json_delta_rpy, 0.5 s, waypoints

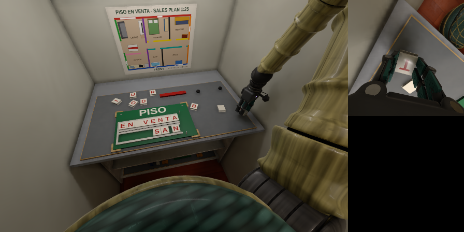R 463 -651 75, 0 -1 -100, -11 99 -1, 44. Head -25 48. Camera 121 -35 648, 61 -28 -74, -42 -91 0

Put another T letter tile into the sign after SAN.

{"arm": {"position": {"x": 31.9, "y": 198.9, "z": 7.7}, "rotation": {"roll": 0.3, "pitch": 0.1, "yaw": -11.2}, "grip": 0.35}}
